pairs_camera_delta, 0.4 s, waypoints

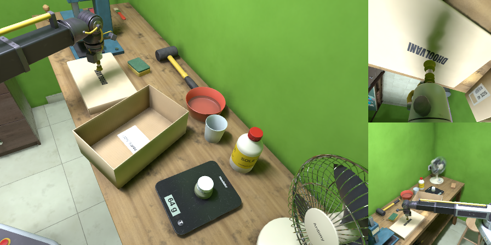R -341 -216 974, -9 66 74, 94 31 -16, 40. Camera 689, 9 -66 -74

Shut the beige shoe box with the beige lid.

position x=-2 y=+7 z=+10 rotation rx=+0.1 ry=+0.0 rz=+0.1
